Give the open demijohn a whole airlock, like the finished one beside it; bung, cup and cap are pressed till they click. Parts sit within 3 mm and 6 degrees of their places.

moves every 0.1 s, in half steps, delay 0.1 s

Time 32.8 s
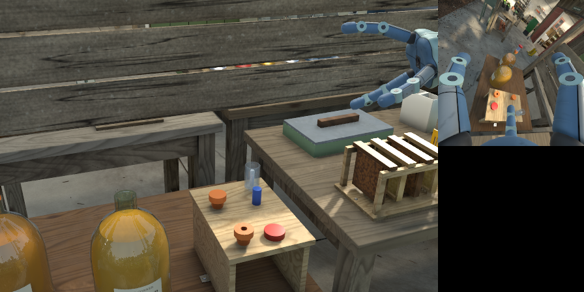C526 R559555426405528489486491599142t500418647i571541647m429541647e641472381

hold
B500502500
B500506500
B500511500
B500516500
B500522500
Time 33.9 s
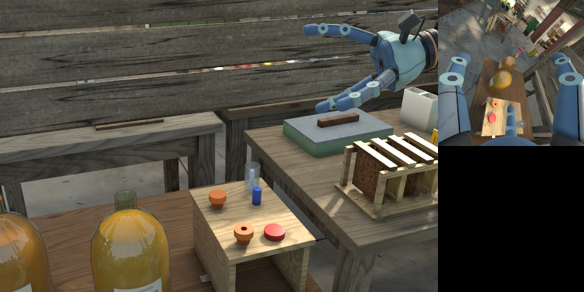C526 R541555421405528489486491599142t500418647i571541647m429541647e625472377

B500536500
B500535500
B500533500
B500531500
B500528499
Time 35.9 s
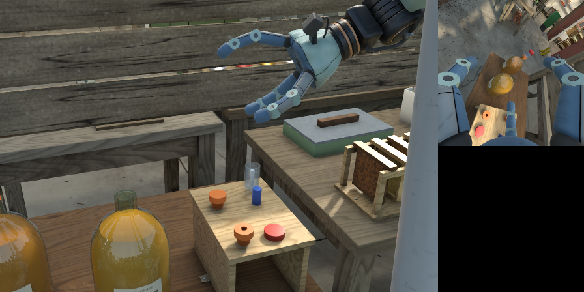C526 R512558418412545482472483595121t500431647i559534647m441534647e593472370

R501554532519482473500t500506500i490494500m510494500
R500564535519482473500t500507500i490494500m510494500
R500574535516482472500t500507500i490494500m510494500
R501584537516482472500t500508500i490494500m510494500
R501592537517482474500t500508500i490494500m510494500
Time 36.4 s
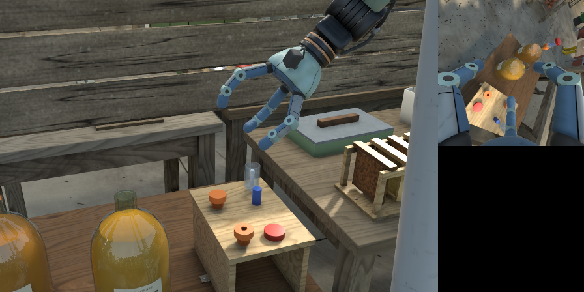C526 R512577427433570477449479583089t500442647i543525647m457525647e586475383

R501596537518482475500t500509500i495497500m505497500
R500598535519482473500t500509500i496497500m504497500
R502594534519482473500t500511500i496498500m504498500
R501586529519482473500t500504500i493496499m507496499
R500580528519482473500t500520495i473484489m527484489
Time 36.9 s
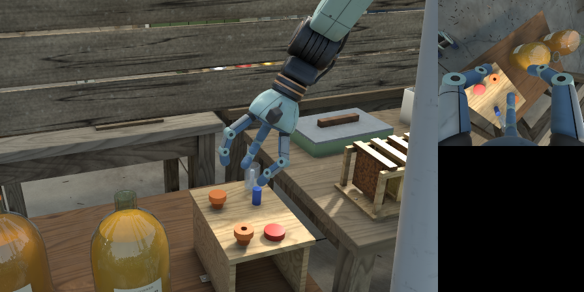C526 R513604437456588480430481569065t500457647i534520647m466520647e574483401

R498572524519482473500t500506499i493496498m507496498
R498564520519482473500t500501501i507504502m493504502
R499556514519482473500
R500548512517482474500t500497501
R498540508517482474500
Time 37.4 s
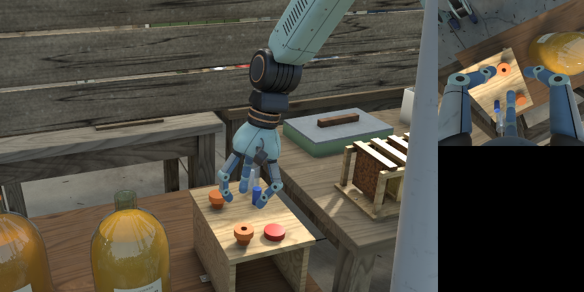C526 R514622443483598490415491552056t500463647i531517646m469517646e562492409

R499532505517484474500
R499520503513488483500
R501510502507494491500
R501504502502498496500
R500504500501498497500
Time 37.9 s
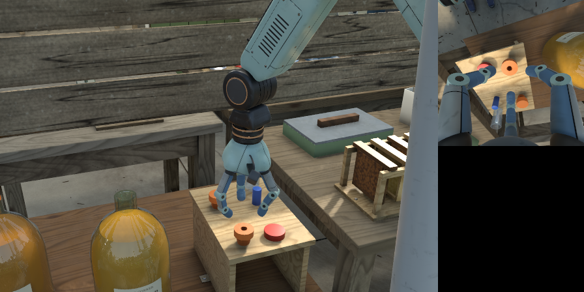C526 R514628445499600499409499542059t500462647i533518647m467518647e554497410

hold
hold
hold
R501514502
R501530502
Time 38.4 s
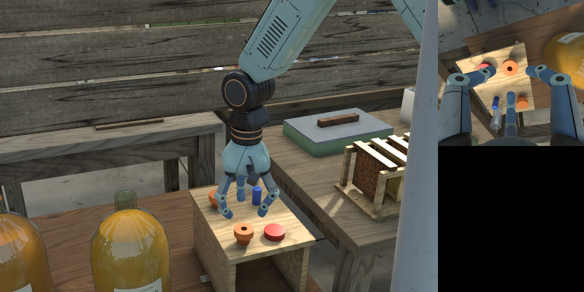C526 R514629444500600500409500541059t500462647i533518647m467518647e553497410

R501544502
R501548502
R501542502
R500534500
R502522499
